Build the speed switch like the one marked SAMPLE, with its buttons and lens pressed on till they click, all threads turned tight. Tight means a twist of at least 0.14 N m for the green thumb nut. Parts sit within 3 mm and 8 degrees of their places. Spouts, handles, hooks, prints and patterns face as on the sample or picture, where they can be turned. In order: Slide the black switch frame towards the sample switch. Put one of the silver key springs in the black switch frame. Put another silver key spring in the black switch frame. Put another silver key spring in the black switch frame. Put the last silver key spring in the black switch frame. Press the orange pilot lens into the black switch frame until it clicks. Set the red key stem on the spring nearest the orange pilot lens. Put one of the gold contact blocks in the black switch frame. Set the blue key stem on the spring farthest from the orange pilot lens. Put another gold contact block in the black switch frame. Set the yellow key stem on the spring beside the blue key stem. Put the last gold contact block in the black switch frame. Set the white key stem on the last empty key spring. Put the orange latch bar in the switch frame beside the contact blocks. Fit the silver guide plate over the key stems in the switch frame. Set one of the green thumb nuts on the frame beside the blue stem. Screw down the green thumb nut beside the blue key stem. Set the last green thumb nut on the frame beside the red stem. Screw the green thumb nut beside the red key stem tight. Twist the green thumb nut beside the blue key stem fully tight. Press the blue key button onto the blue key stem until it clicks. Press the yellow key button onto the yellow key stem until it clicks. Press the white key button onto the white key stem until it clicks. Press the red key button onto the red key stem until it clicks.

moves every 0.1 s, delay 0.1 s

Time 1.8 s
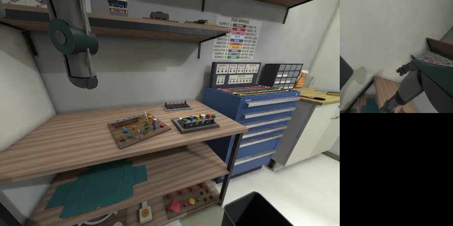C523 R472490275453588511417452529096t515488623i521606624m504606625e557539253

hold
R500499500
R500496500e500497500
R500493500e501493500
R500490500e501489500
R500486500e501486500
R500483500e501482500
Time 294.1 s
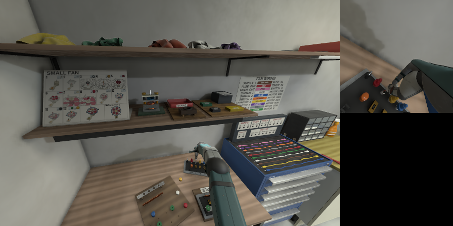C523 R559691450500600501512499599002t515535624i516557626m507545563e550602340

R501506501
hold
hold
hold
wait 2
R499503499
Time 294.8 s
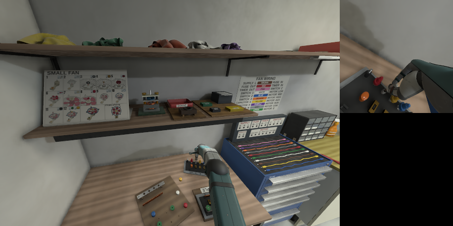C523 R560694451500600502512498599002t515535624i516557626m507545563e551605341

R498506499
R499508500
R500508500
R500509500
R500509500
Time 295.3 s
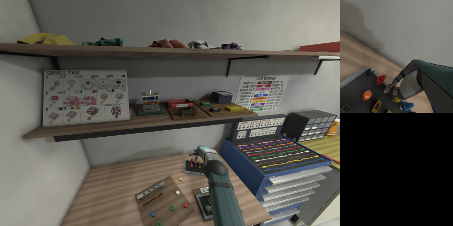C523 R560697450500600502512498599002t515535624i516557626m507545563e551607341

R500507500
hold
hold
hold
Rt500503499i500496499
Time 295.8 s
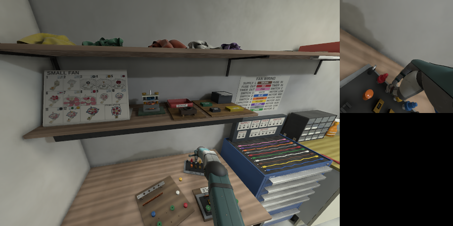C523 R560700451500600502512498599002t515535624i516557626m507545563e551609342

Rt500499500i500499500
Rt500498500i500502500
Rt500496500i499504500
Rt500495500i499507499m500500502
Rt500496500m500498506
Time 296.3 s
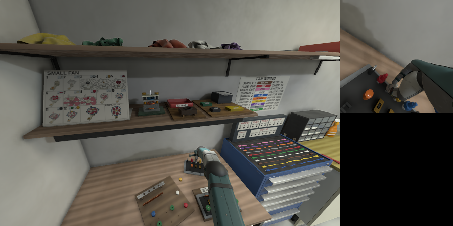C523 R560700450500600502512498599006t515532624i515560626m507545563e551609342

Rt500499500i500503500m500499504
Rm500499507
R500494500
R500485500m500500505
R500478500
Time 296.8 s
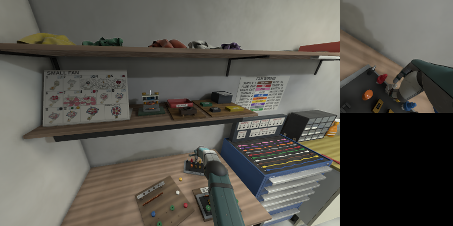C523 R560698450500600502512498599010t515530624i515565626m507543571e551608342

R500477500m499500502
R500483500
R500492500
Rm500500501
hold
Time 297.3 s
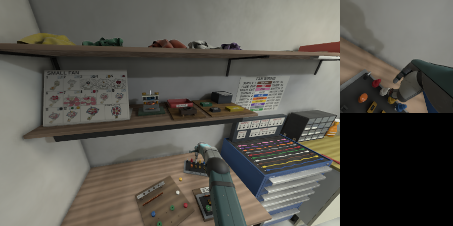C523 R560689451500600502512498599010t515530624i515565626m506543574e550602340

hold
Rt500498500i500502500m500500501
Rt500490502i500512502m500501509
Rt500476502i499527501m498513533
Rt500465500i503534499m497544548
Rt500468497i505528496m498558539
Ri506516497m500544518
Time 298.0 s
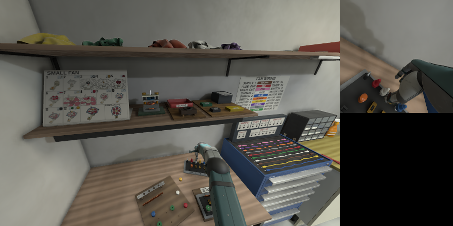C523 R559690451500600502512498599049t515508627i515589627m504555607e550602340

Rm501524501
Rm501511500
hold
Rt500499500
R497500497t500513501i500489501m500490500
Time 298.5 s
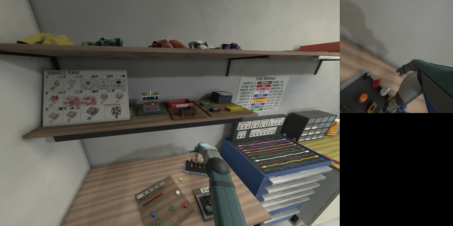C523 R559690451500600502512498599096t515488623i521606624m504605625e550602340

R489500490500498500500t500517501
R480500482500497499500t500512501i500487500m500489499
R471500474500495500500t500507501i500489500m500488500
R464500469500494500500t500502499i500488500m500488500
R462500467499494500500t500501498i500488500m500488500
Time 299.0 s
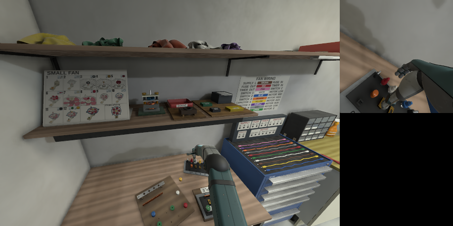C523 R552690443500600502507498600073t515504627i521590625m504592625e547593338

R462501468499494500500t500506499i500488500m500488500
R462501468499494500500t500509500i500488500m500488500
R462501468499493500500t500510500i500488500m500488500
R461501467499493500500t500510500i500488500m500488500
R461501467499493500500t500510500i500495500m500489500
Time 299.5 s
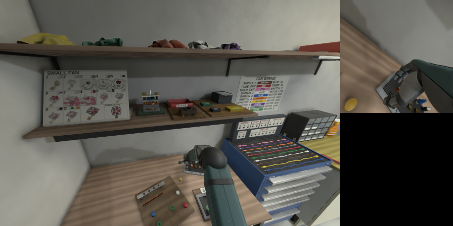C523 R531690426501600502495498600046t515512625i521571626m505573625e538579331

R462501468499492500500t500511500i500495500m500495500
R462501468500492500500t500512500m500496500
R461500468500492500500t500503500m500499500
R461500467499491500500t501511497i500491497m500495498
R461501467499491500500t500504500i500499500m500499500
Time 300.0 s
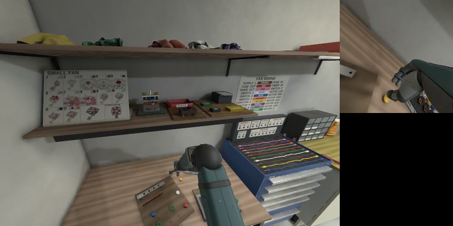C523 R511691408501600502481498598022t515526625i521563626m505563625e529570324

R461501468499491500500t501514497i500493498m500496499
R461501467499491500500t502520493i499489496m500494498
R461501467499490500500t500499501i500503501m500502501
R461501467500490500500
R461501467500490500500
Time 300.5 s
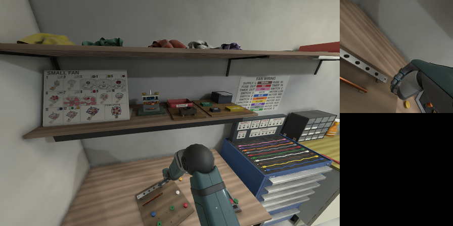C523 R489691389502600501462500593004t516539622i521556624m505559624e518565316

R461503467499490500500
R464510469499491500500
R471525476500493500500t500499500
R480536484500495500500
R490533492
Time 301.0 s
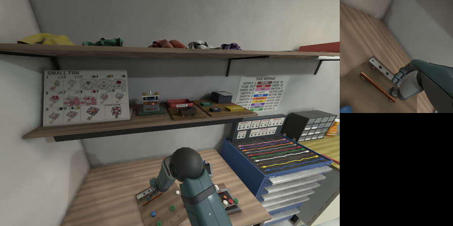C523 R473697375502600501449500586016t515532625i521562626m505562626e510567314

R496523497
R499512499
R500505500500500500500
R500501500
R500500500
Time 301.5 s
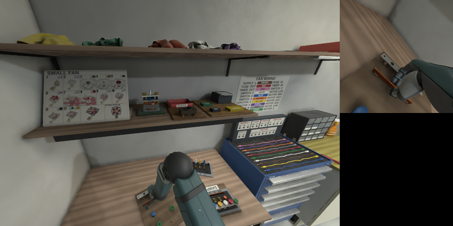C523 R470708373502600501447500585016t515531625i521562626m505562626e506574319

R500500500
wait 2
Rt500501500i500499500m500498500
hold
Rt500506500i500494500m500494500
Rm500494500
Rt500506500i500494500m500494500
Rt500505500i500494500m500494500
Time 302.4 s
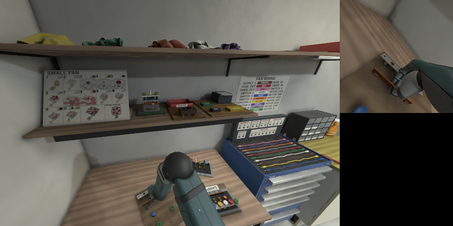C523 R470708373502600501447500585007t515535625i521558626m505557626e506574319

Rt500505500i500494500m500495500
Rt500502499i500498499m500498499
R501501500t501509496i499495497m500497497
Rt501514494i499491495m500495496
R501497500t501517494i499490495
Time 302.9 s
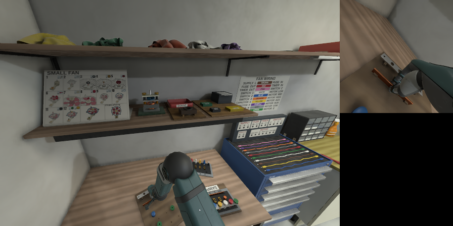C523 R470708373502600501447500585001t515538625i521553627m505554626e506574319

R500486500m500494497
R504476502500501500500
R514472508499504500500
R526475517498507499500
R536484524497509499500
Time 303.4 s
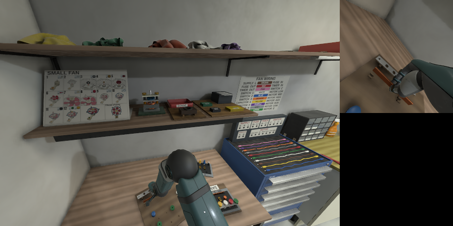C523 R473699374502600501449500586000t515540624i521554626m504554625e509568316

R543491529497511499500
R546494531496512499500
R547494530496512499500
R548494530497512499500
R548494530497512499500
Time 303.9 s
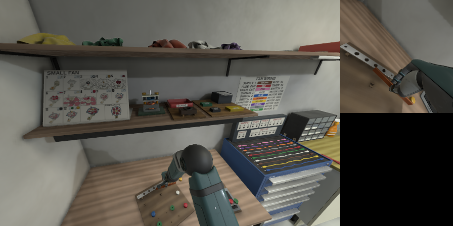C523 R494694388503600493468507594000t515540624i521554626m504554625e521566319

R548494530497511500500
R548494530497511500500
R548494530497511500500
R548494530496510500500
R548494530496510500500
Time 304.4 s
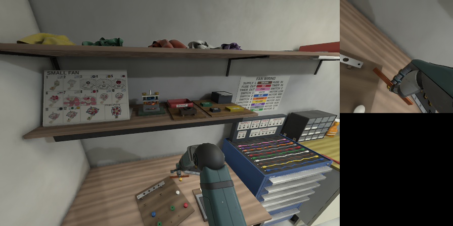C523 R519691404501599487489513598000t515540624i521554626m504554625e533570324

R548494529497510500500
R547494529497510500500
R547495529497510501500
R548496530497509501500
R546501528498508501500
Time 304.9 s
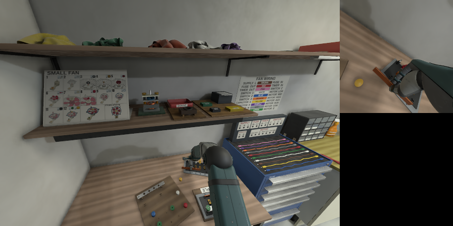C523 R544688420497598479507521598000t515540624i521554626m504554625e544578331

R537517522498507501500
R526529515499505500500
R513529507500502500500
R504521502
R500512499
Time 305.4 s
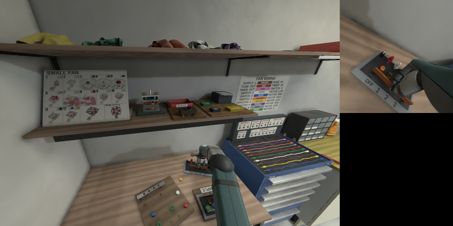C523 R560697430493597476518525595000t515540624i521554626m504554625e552595338

R500505500
R500502500
hold
hold
hold
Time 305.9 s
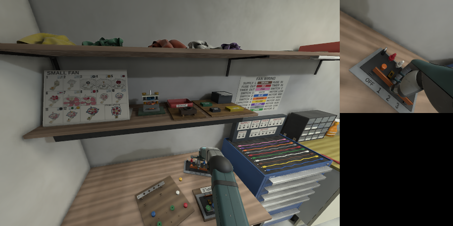C523 R561700430494597477518524595000t515540624i521554626m504554625e552597339

hold
R499505500500498499500
R498509501500496499500
R498509501500497499500
R500506500t501514494i499489495m500495498
R500503500
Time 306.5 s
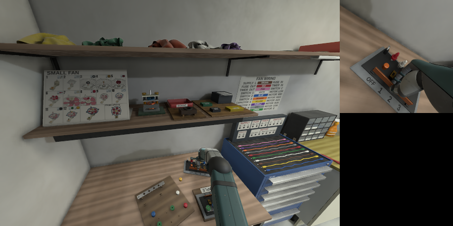C523 R560704430496597476514524596000t515540624i521554626m504554625e552600339

R500502500
R501501500
R503501500
hold
R502501501
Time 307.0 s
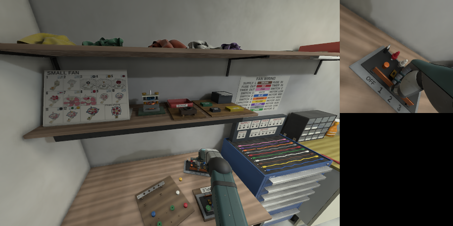C523 R561705431496597476514524596000t515540624i520554625m504554625e552601340

hold
R502501502
R502501502502500500500
R502501501505500499500
R501501498509500499500
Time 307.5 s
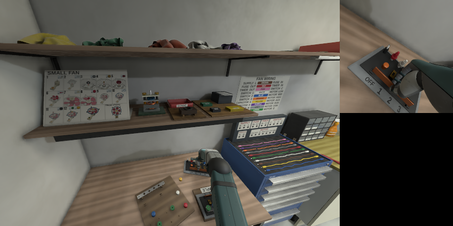C523 R561705431496598478514522596000t515540624i520553625m504553625e552601340

R500501495513500498500
R499502494513500498500
R499503495511500499500
R500502497507500499500
R500501498503500500500
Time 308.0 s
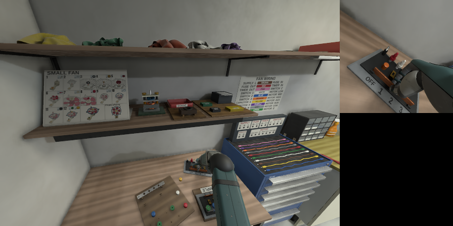C523 R561706430499600498515502599000t515540624i520554625m504553625e552593337

hold
R500500499t500514496
hold
hold
R500500500501500500500
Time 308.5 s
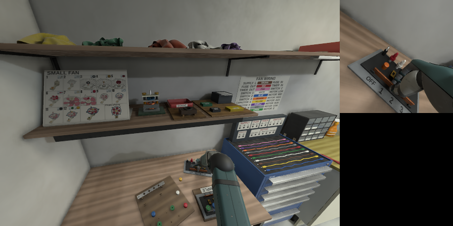C523 R560706430499600500515500599000t515540624i520554625m504553625e552593337

hold
hold
hold
R500500500t500507497i500494498m500497499
Rt501500500i500499500m500499500
Rt500498500i500502500m500502500
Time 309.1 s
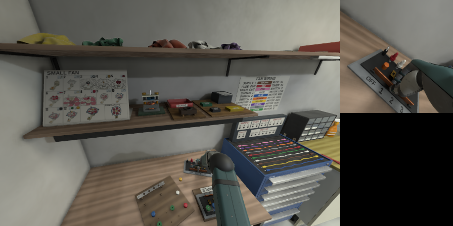C523 R560706430499600501515500599000t515539624i520554625m504554626e552593337

Rt500496500i500504500m500504500
Rt500494500i500507500m500508500
Rm500506500
Rt500497500i501503500
hold
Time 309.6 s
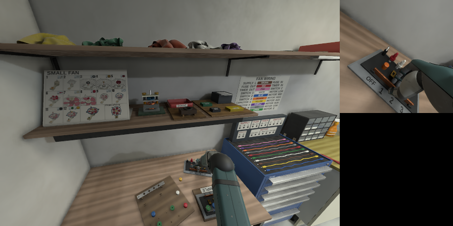C523 R560706430499600501515500599013t515533625i520561626m504560625e552593337

R500495500m501501500
R500486500
R500480499
R500478499
R500483500
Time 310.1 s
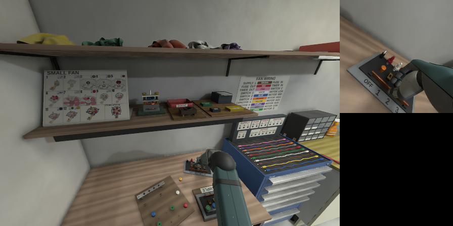C523 R560700430499600501515499599014t515532625i521561625m505561625e551589336

hold
R500499500
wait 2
Rt500499500i500502500m500499500
Rt500490502i500513503m500493494
Rt499474502i497529502m501482476
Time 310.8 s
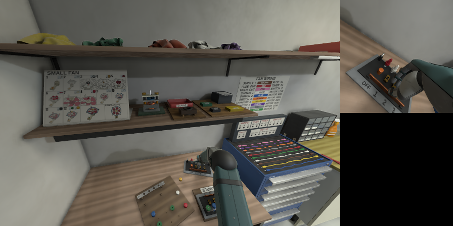C523 R560696430499600501515500599014t515532625i521561625m505561625e551586334

Rt500463500i496538499m501484461
Rt501465497i495532496m501492461
Rm501499476
Rm501499489
Rt500496499m500500494
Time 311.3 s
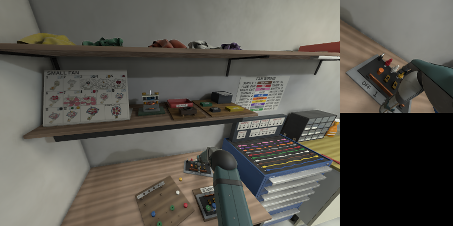C523 R560696430499600501515500599067t515492624i516603625m506544580e551586334

hold
Rm500501498
R496500498t500510501i500488501
R486500494500498500500t500512501i500487501
R474500488499495500500t500513501i500488500
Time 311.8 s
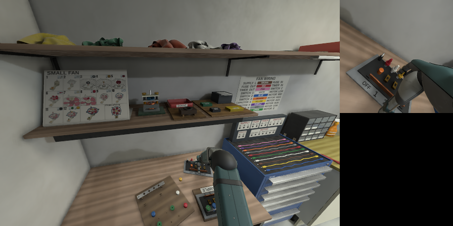C523 R560697429499600501515500599068t515490624i516602625m506544575e551586334

R462499483500493500500t500510497i499490490
R454499480500492500500t500511490i500488483
R451499479500491500500t500513483i500490484
R450500479500491500500t500510485i501491490
R450500478499490500500t501510491i501497497
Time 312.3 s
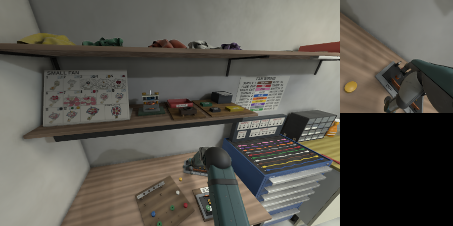C523 R540696420500600501502499600035t516511616i516579611m506544575e542579331

R449500478499490500500t500504496i501496499
R449500478500490500500t500503499
R449499479500490500500
R449500478500490500500t501507499i501493498m500500498
R449500478500490500500t500501500i500498500m500500499
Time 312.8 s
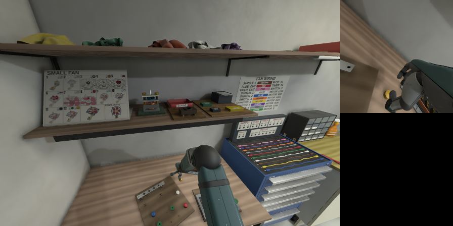C523 R513696409501600500483500599024t516519607i517573607m506544575e530574327

R449499478500489500500t501506498i501493498m500500498
R449500478500489500500t500498500i499503501m500500501
R449500478499489500500
R450500477499489500500
R450500477500489500500
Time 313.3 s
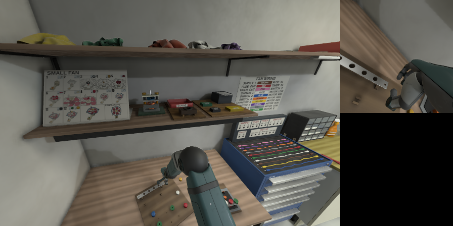C523 R487696397501600501464500593020t517522606i517570607m506544574e518572323

R453508479500490500500
R461522484500492500500
R474530489500495500500
R487527494
R496518497
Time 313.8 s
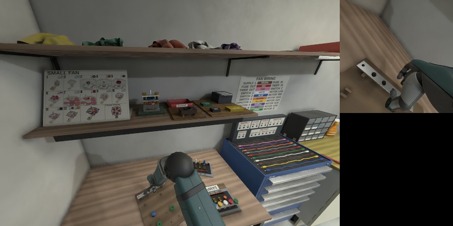C523 R466704388502600501449500586022t517521606i517572607m506544574e506578322

R499509499
R499504500
R500501500500500500500
R500500500
hold
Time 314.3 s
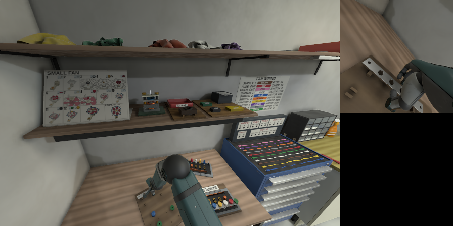C523 R465709388502600501449500586022t517521606i517572607m506544574e505582323

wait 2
R500501499501498499500t500501500i500499500
R500502499502496498500t500503500i500497500m500500498
R500502499501497498500t501505500i501495500m499500500
Rm500500501
Ri500495500m500500501
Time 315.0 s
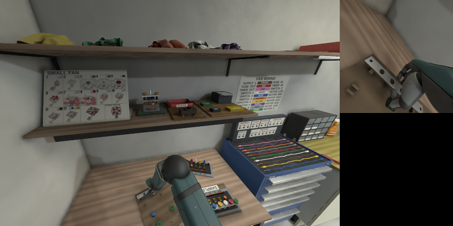C523 R465710387504600502446500584018t517523606i517569607m506544573e504582323

Rt500502500i500495500
Rt500502500i500495500
Rt500503500i501495500
Rt500503500i500495500
Rt500499500i500499500
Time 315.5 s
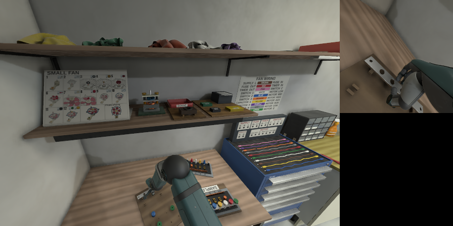C523 R465710387504600502446500584011t517528606i518563608m506544574e504582323

Rt500502499i500498498m500500499
Rt500504498i501496497m500500497
hold
R500499500t500505498i501494498m500500497
R500496500t500504498m500500497
R501490500m500500497
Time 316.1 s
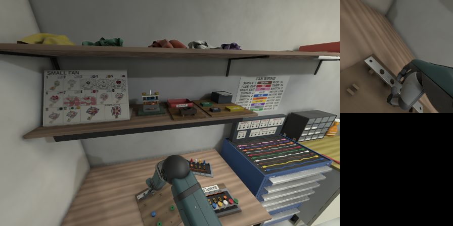C523 R465710387504600502446500584010t517529607i518563608m506544571e504582323

R503482502m500500497
R507477505500502500500
R521480514500506501500m500500497
R536485524500509501500
R545490529500511500500m500500497
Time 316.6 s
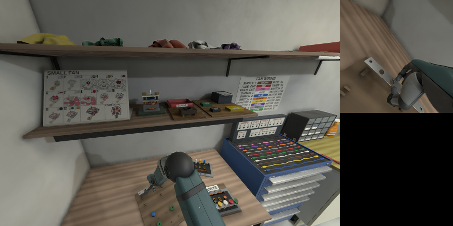C523 R469701390503600502449500586010t518529607i518563608m506544567e508576322

R547492530499511500500
R547493530499511500500
R547493530500511501500m500501498
R548493530500511501500
R548493529500511501500
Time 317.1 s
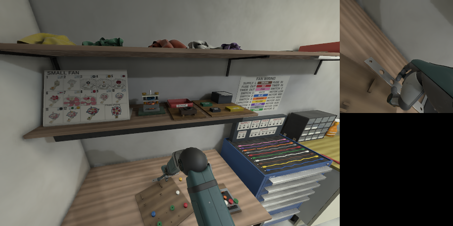C523 R493697406502600501468500595010t518529607i518563608m506544564e520575326

R548492530500510500500
R548492530500510500500
R548493529501510501500
R547493528501509501500
R547492529500509500500
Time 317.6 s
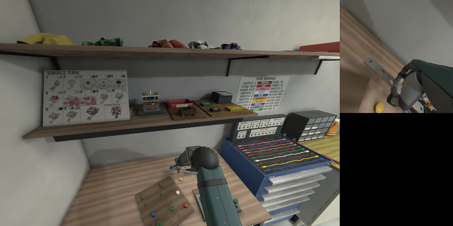C523 R518693421501600500487500599010t518529607i518563608m506545563e532579330

R547493529500509501500
R547493529500509501500
R548493529500508500500
R548493529501508500500
R547494529501508501500
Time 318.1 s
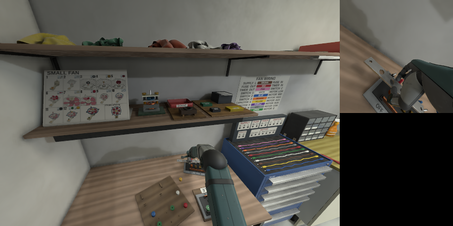C523 R543689437499600499504501600010t518529607i518563608m506545563e543587335

R544500527501508501500
R539508523501506500500
R525515514501504500500
R510518506
R502512501
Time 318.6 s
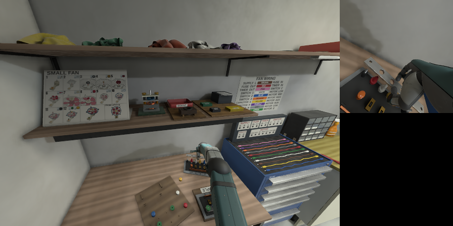C523 R563691450498600500516501599010t518529607i518563608m506545563e552603340

R501506500
hold
hold
hold
hold
hold
